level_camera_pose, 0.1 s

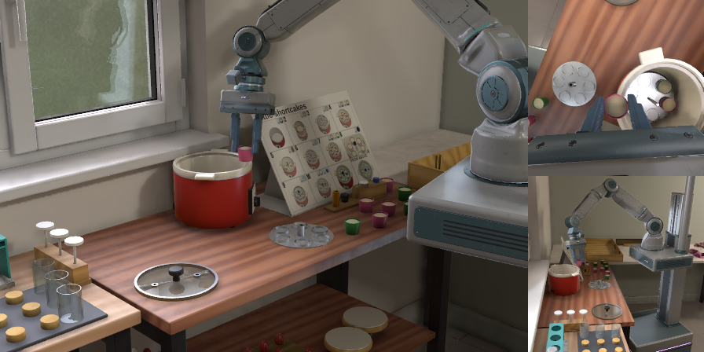R -43 482 1701, -7 96 -26, -96 1 27, 34. Base. Camera 1343, 0 31 95, 100 1 0
R489620675493596474404501527034 B500500500

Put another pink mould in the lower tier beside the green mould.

R475621675495596473401500516032
